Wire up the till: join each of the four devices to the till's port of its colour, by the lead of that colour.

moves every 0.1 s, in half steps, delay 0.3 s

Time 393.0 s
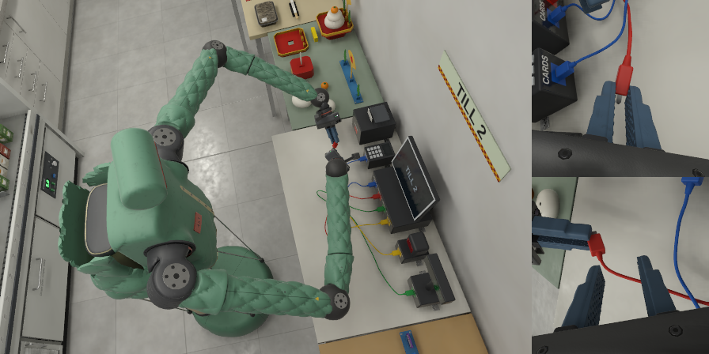C562 R530879468506569572558556441034e511843301 L530886486529558424428566523011e403799556

R495496502 L496494495
hold
R499496498
R496498502499500498500
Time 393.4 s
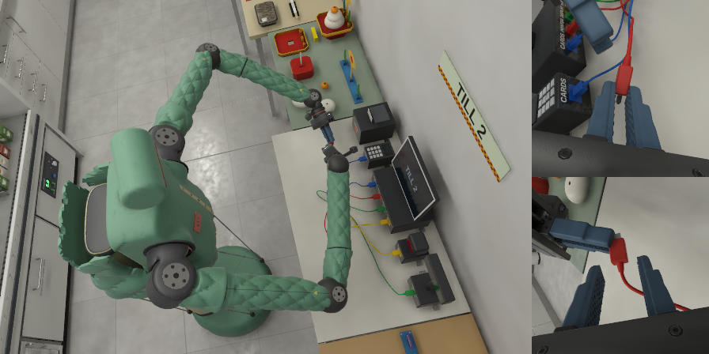C562 R525878475494564577560564452034e510845307 L526883485534547419441578521011e395803557

R493508514498500495500
R491518528495500493500
R492524532
R496520526
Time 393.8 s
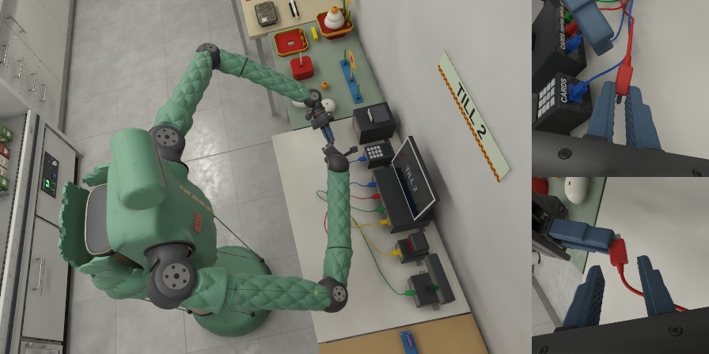C562 R525879476495564576561563451034e510845309 L526883486534547419441578521011e395803557

R498514514499502498500 L498496496
R498504505
R496498502
hold
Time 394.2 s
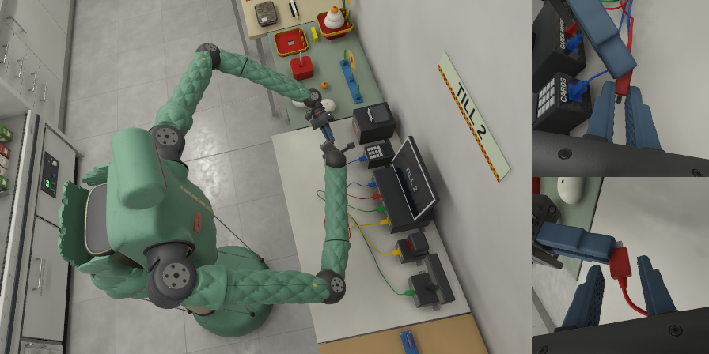C562 R524884482496566575562561450034e509846315 L526883486534547419441578521011e395803557

hold
R497496497500500500466
hold
hold
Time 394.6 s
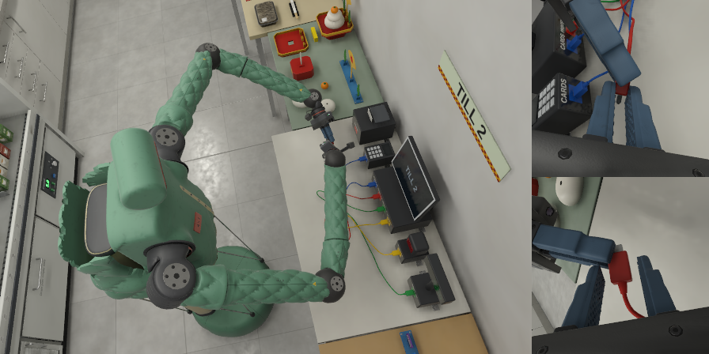C562 R524884483497566575562560449034e508847316 L526883485534547419441578521011e395803557

R499496498
hold
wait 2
L498496496500500500517
hold
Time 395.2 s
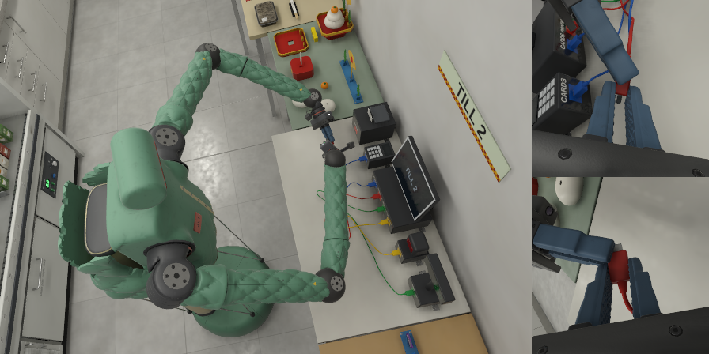C562 R524884483497566575562560449018e508846316 L526883486534547419441578521011e395803557

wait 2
R497496497
L497496499
L493490510
L485480526
L470470546
